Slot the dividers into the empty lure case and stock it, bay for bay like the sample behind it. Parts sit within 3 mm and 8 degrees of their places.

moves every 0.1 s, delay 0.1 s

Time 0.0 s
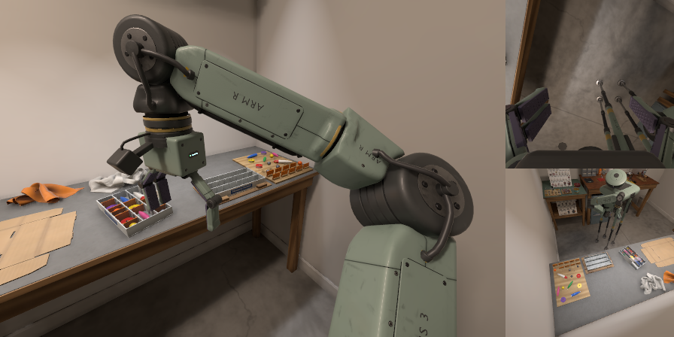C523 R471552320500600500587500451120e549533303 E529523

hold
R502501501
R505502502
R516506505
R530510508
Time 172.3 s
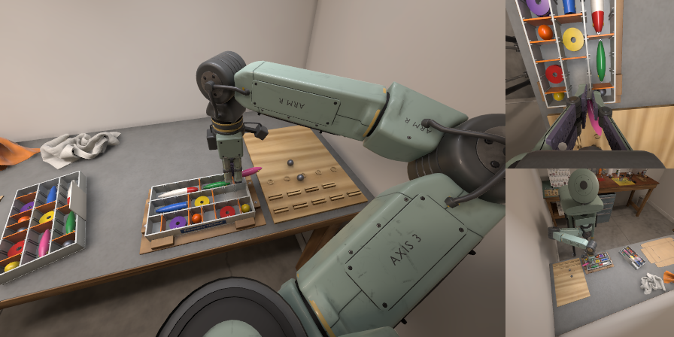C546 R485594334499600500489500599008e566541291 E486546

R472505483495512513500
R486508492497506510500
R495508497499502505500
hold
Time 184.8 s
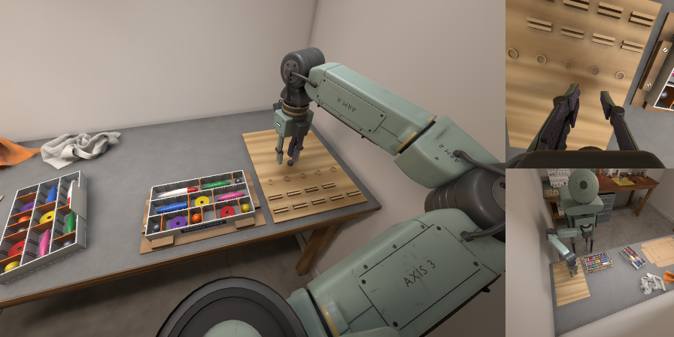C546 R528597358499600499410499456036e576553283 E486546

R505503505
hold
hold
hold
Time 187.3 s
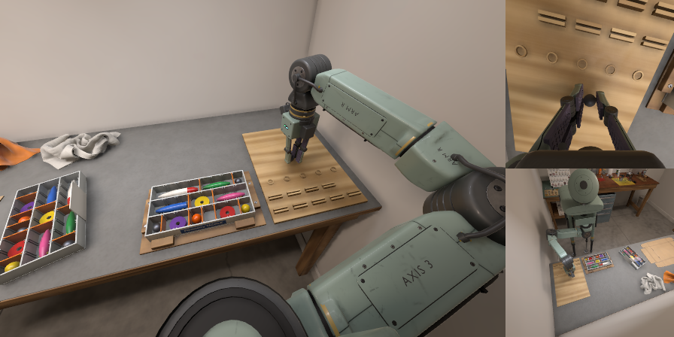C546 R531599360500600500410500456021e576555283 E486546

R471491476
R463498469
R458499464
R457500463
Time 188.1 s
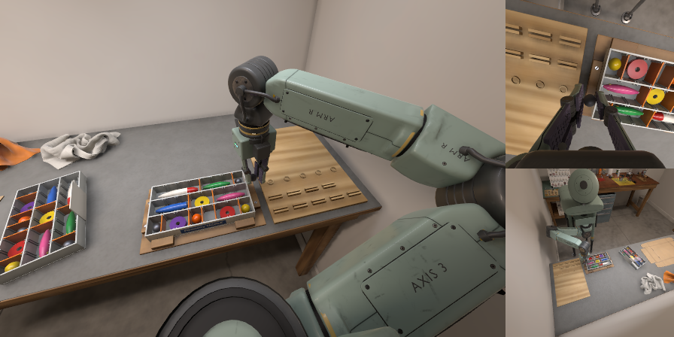C546 R499595333501600501410501456021e573545281 E486546

R456500463e488500523
R458500464e485504529
R460502467e482502531
R470506476e484507528
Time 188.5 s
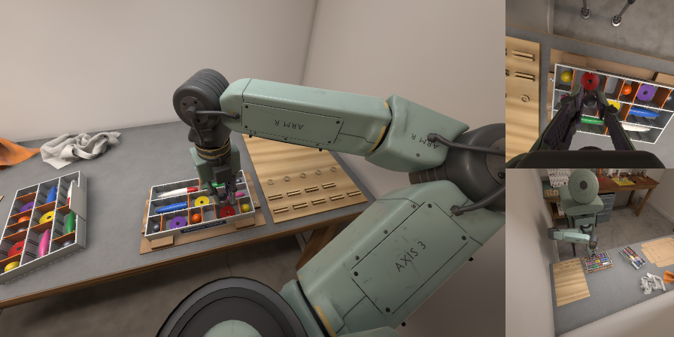C546 R481595317501600501410501456021e568543290 E486546

R481512485e489509521
R491513493
R497509497
R499505499
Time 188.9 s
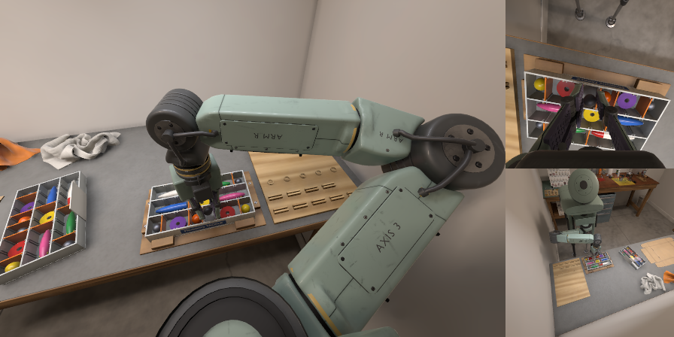C546 R474600311500600500410500456021e563545299 E486546

hold
hold
hold
R501500502
hold
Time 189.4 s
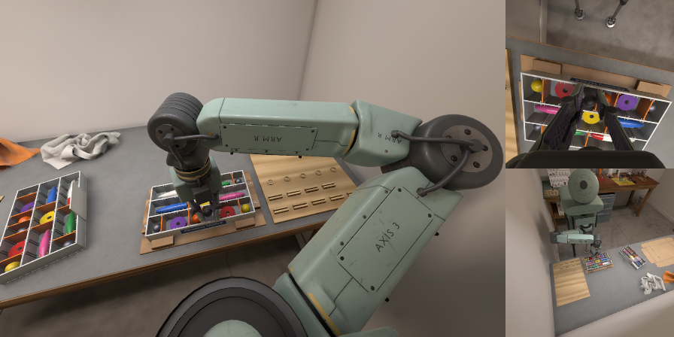C546 R474601311500600500410500456021e563545299 E486546

R501500501
hold
hold
R500500500500500499510
hold
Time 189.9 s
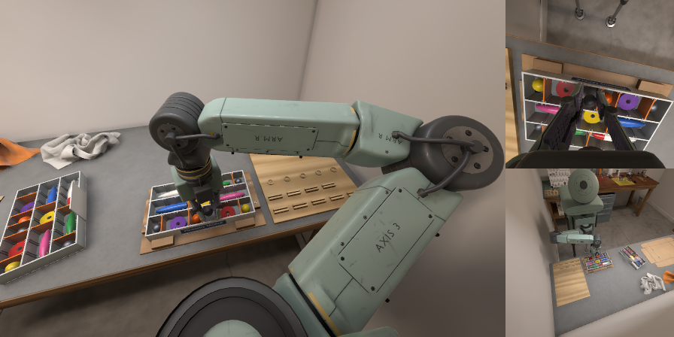C546 R474601312500600500410500456021e563546299 E486546

hold
hold
hold
hold
R500494500
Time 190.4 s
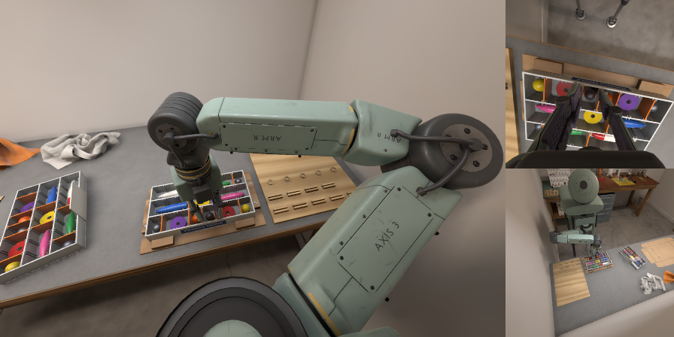C546 R474601312501600500410501456031e563545299 E486546

R499487502500500501540
R496478507500500501540
R492471514500500500540
R486468524500499500540
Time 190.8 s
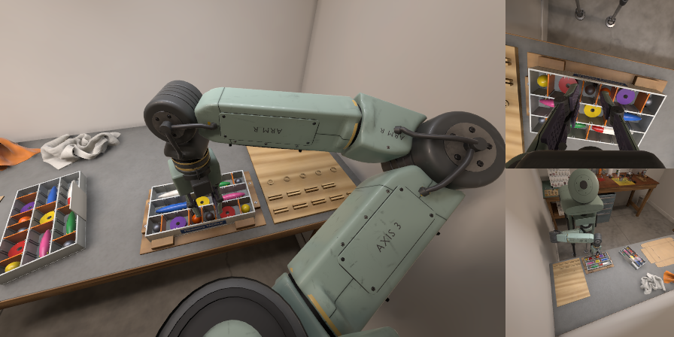C546 R473595313500600500410500457038e562543299 E486546

R482467530500499500534
R484467528
R488467522
R493475511
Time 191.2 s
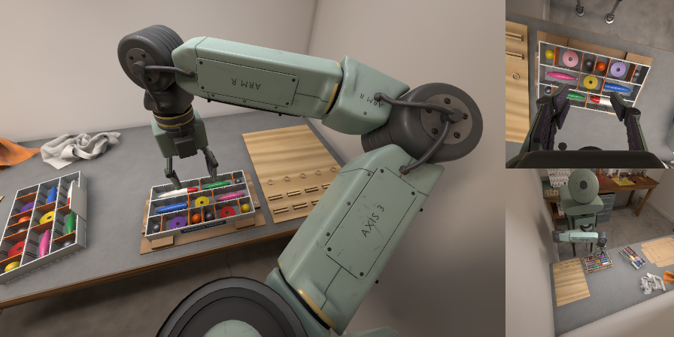C546 R466579325500600500410500456077e551535305 E486546

R497484504
R500493501
hold
hold
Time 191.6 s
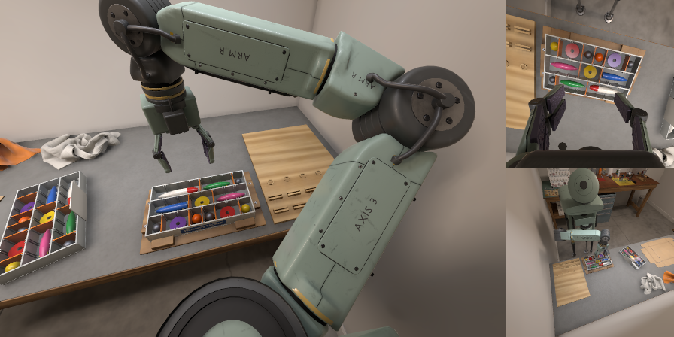C546 R465573328500600500410500456080e550533305 E486546

hold
hold
hold
hold
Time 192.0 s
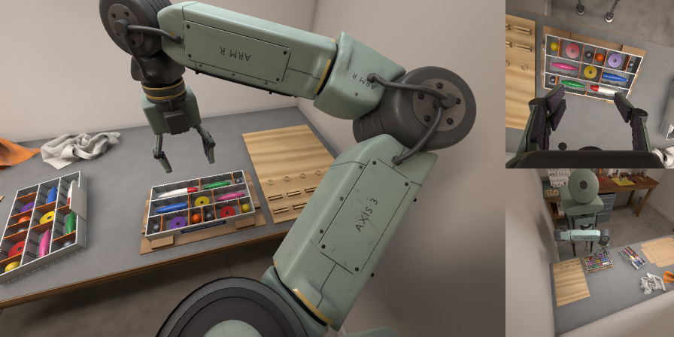C546 R465573328500600500410500456080e550533305 E486546

hold
hold
hold
hold
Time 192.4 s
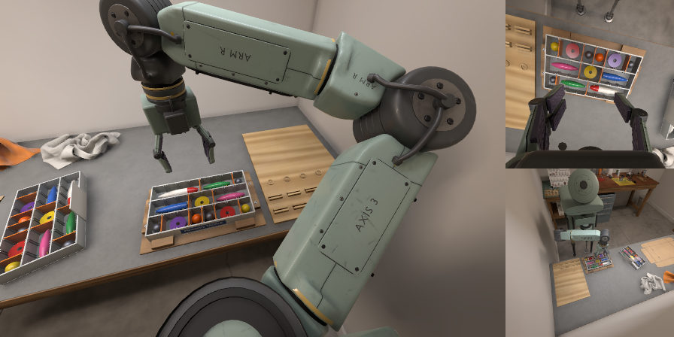C546 R465573328500600500410500456080e550533305 E486546

done
